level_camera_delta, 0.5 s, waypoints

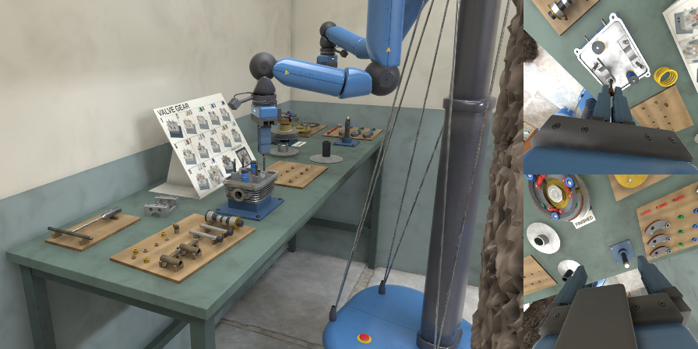R 283 219 2035, 0 100 0, 60 0 80, 94. L 5 311 1245, 0 100 0, -28 0 96, 10. Base. Camera 484, 0 30 95, 100 0 0

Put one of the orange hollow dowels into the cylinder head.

R500500500 L501529500500500500490 B500500500
